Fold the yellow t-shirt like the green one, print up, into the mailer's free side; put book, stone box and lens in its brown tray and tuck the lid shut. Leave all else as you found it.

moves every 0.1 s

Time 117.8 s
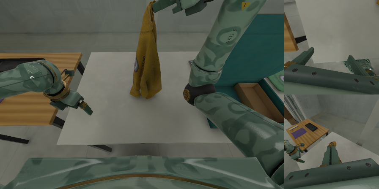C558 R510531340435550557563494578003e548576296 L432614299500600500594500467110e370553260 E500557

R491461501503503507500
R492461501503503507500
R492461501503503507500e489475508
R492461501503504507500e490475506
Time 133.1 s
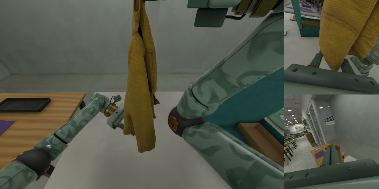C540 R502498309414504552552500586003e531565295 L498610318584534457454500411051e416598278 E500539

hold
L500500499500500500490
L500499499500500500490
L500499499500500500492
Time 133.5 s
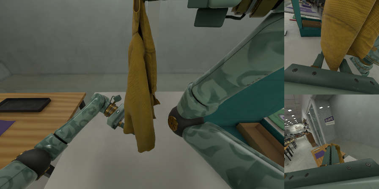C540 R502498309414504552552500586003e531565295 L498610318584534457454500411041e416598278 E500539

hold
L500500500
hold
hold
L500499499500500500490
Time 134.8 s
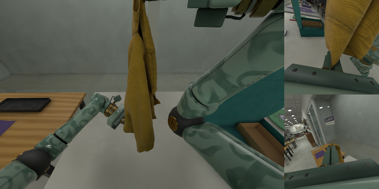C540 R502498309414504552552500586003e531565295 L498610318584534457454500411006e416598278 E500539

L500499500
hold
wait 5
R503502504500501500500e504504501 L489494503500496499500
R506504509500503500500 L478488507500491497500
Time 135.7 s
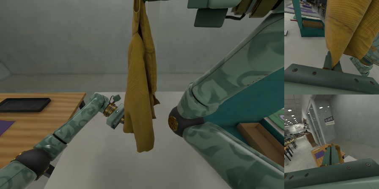C540 R503499310415504552552500586003e532565296 L498610318584534458455500411004e415598277 E500539

R507505511500504500500 L474486509500490497500
R507505511500504499500 L474486509500490497500
R508505511499504499500 L474486509499489497500
R508505511499504500500 L474486509499489497500
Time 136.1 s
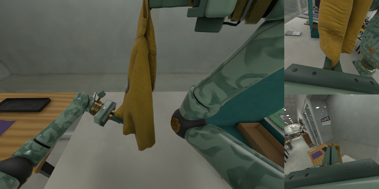C540 R506501315418505557557500582003e534568296 L485603323592529474472501404004e405597271 E500539

R508505511500504500500 L474486509500490497500
R508505511500504499500 L474486509500490497500
R508506511500504499500 L475486509500489497500
R508505510500504500500 L475486509500489497500
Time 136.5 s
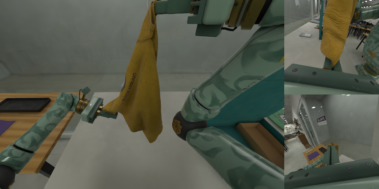C540 R510504321422506562562500579003e535570295 L473597327596525489488501401004e397596265 E500539

R507505510499504500500 L474486509500489497500
R507505511499504499500 L474486509500489497500
R508505511500504499500 L474486510500489497500
R508505511500504499500e505505500 L474486510500490497500
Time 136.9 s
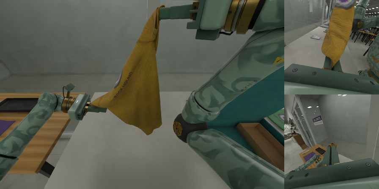C540 R513506326425507566566500575003e536572295 L461591332598521505505501400004e391595260 E500539

R508505511500504500500e505505499 L473486509499490497500
R508505511499504500500e503505499 L475485509500489497500
R509506512499504500500 L482479509500489498500
R511508513499505499500 L488472510501490498500
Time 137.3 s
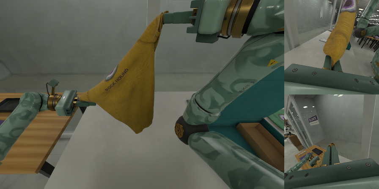C540 R516509330429508570570500572003e538575294 L452585335597517519519500402004e386592255 E500539

R511508513499505499500 L491470511501490499500
R511508513499506499500 L491469511501490499500
R511508513499506499500 L491468510501490498500
R511508513499505499500 L491469509501489498500
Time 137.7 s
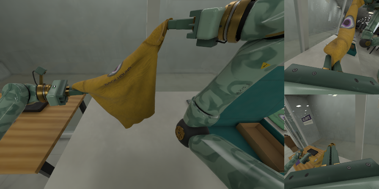C540 R520513337435511575575500566003e539577294 L447572340593516533534501406004e383588255 E500539

R511508514499505500500 L491470510501489499500
R511509514499505500500 L491469510501490499500
R511509513499506499500 L490469510501490499500
R511508513499506499500 L490469510501490499500
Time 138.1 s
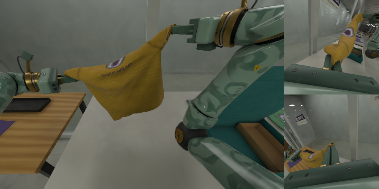C540 R526517344441513580581500559003e538579292 L442557346586514549550501413004e379583256 E500539

R511508513499505499500e502505498 L490470509501490498500
R511508513499505499500e502505498 L490470509501490498500
R511508513499505500500e500505498 L490469510501489499500
R511508513499505500500 L490469510501489499500
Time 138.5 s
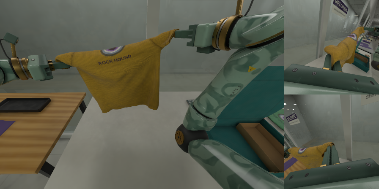C540 R531521350448515584585501553003e539581292 L438544350577511562563501422004e376576257 E500539

R511508513499506499500 L490469509501490499500
R511508513500506499500e503505498 L490469509501490499500
R511508513500505499500e509507499 L489469509501490499500
R511508512499505499500e507505499 L490471508501490498500
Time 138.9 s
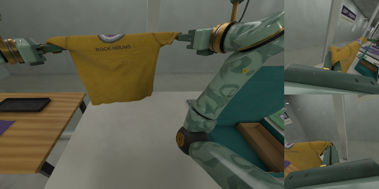C540 R535525356454516588589500546003e540583291 L433530355567510573574501432004e375568260 E500539

R508505507 L494483504
L497494500501498500500
hold
hold
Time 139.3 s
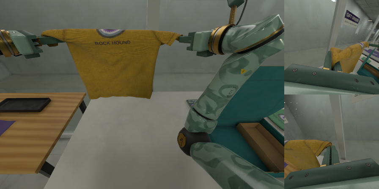C540 R537526358457517589590500544003e541584291 L432526356563508577577501437004e374566261 E500539

hold
hold
hold
hold
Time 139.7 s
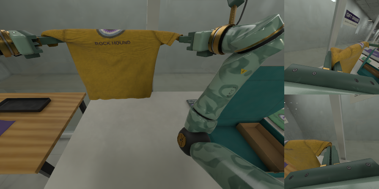C540 R537526358457517589590500544003e541584291 L432526356563509577577501437004e374566261 E500539

hold
hold
hold
hold
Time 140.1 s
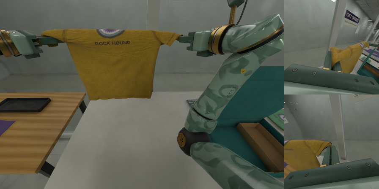C540 R537526358457517589590500544003e541584291 L432526356563509577577501436004e374566261 E500539

hold
hold
hold
hold
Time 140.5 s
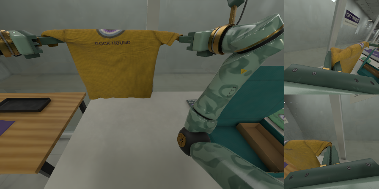C540 R537526358457517589590500544003e541584291 L432526356563509577577501436004e374566261 E500539

hold
hold
hold
hold
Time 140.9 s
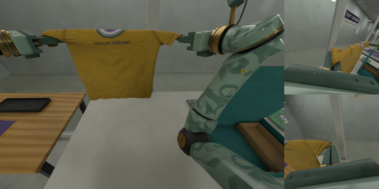C540 R537526358457517589590500544003e541584291 L432526356563509577577501436004e374566261 E500539

hold
hold
hold
hold
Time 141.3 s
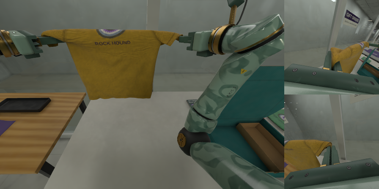C540 R537526358457517589590500544003e541584291 L432526356563509577577501436004e374566261 E500539

hold
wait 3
R500513503499504500500e497510493 L500515506499500500500
R499526506498507500500e500521486 L500530512498500501500
R499531507497508499500e506525484 L500535515
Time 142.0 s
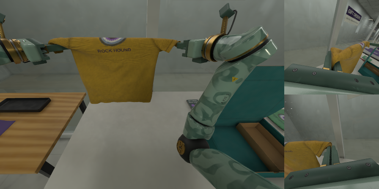C540 R537534360463519591593500538003e541588288 L432535360563510577577500436004e376569261 E500539

R499531506497508499500e510524485 L500535515499499501500
R500531505497508499500e507523484 L501535514498499501500
R500531506497508499500e505520483 L500535514498499501500
R499531506497508499500e504518483 L499535514498500501500
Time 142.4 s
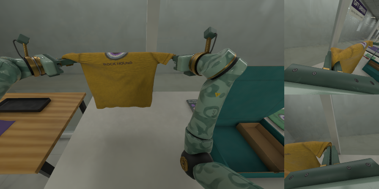C540 R536548363474524594597500526003e544598281 L432551366563513577577500437004e379576262 E500539

R499531506497507500500e497516482 L500534514498500501500
R499531506497507500500e495514483 L500535514
R499531505497508499500e501514484 L500535514499499501500
R499531505497508499500e500512484 L500535514498499501500
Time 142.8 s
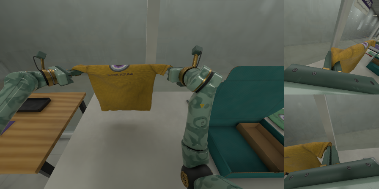C540 R536562366485529595599500515003e544605273 L432566373563516576577500437004e384583264 E500539

R499530504497507499500e494510484 L501533511498500502500
R499528493496505499500 L501530496498501502500
R501525481495503500500e505514481 L500526481497501502500
R501522474495502500500e515515482 L500522474497502503500
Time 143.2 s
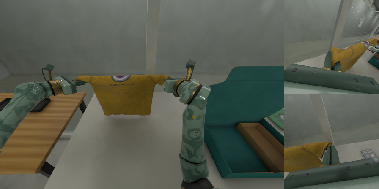C540 R535574361492535593600500509003e543610265 L433579370563521575577500436004e386588261 E500539

R501523474494502500500e511514480 L501522473497503503500
R501525476494502500500e504512478 L501523474497503503500
R500524476494502499500e507511479 L501524475497503503500
R500523475494502499500e509511479 L501523474497503502500
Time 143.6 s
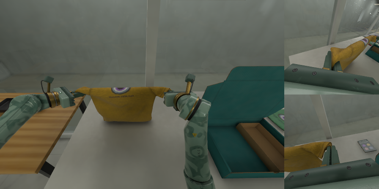C540 R535585350495543590600500506003e547616256 L433590358565527571574500433004e381589251 E500539

R501523475494501500500e511510479 L502523474497503502500
R501524476494501500500e510509478 L502523475497503503500
R501524476494502500500e505508475 L501523475497503503500
R500524476494502500500e506508475 L501524474497503502500
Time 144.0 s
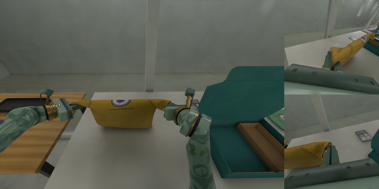C540 R536596340496550586600501504003e551620245 L433601347567532567571500430004e378590241 E500539

R501524476495502499500e509507476 L501524474497503502500
R501524476494502499500e507506474 L501524475497503503500
R500523475494502500500e503504473 L501523475497503503500
R501524474493501500500 L501523472498503503500
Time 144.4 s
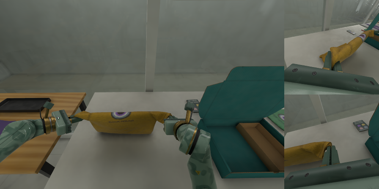C540 R536607329499558582600500501003e554622234 L433611336568538563568500427004e377590232 E500539

R501524473491500500500 L501522470498504503500
R501524472490500500500 L501522469497505503500
R500525472490501500500 L502523469497505503500
R500525472490501499500e504500477 L501523469498505503500
